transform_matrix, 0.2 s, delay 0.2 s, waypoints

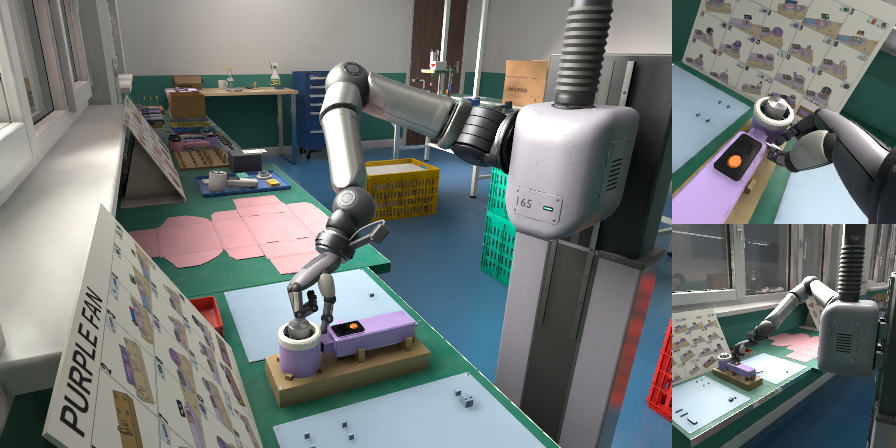R 519 -103 61, 14 45 -88, 96 -29 1, 2, tips 13 30 105, 13 52 105, 5 38 54, -9 36 48. Base. Camera 878 379 448, -59 -73 -35, -78 63 1
matrix: 0.257 0.956 0.143 0.519 0.844 -0.294 0.448 -0.103 0.471 0.006 -0.882 0.061; gripper: 0.002; thumb: 0.013 0.030 0.105; index: 0.013 0.052 0.105; middle: 0.005 0.038 0.054; ring: -0.009 0.036 0.048
base: 0.000 0.000 0.000

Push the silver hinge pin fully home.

matrix: 0.257 0.956 0.144 0.519 0.844 -0.294 0.448 -0.105 0.471 0.006 -0.882 0.061; gripper: 0.008; thumb: 0.013 0.025 0.105; index: 0.013 0.054 0.105; middle: 0.005 0.038 0.056; ring: -0.008 0.033 0.053
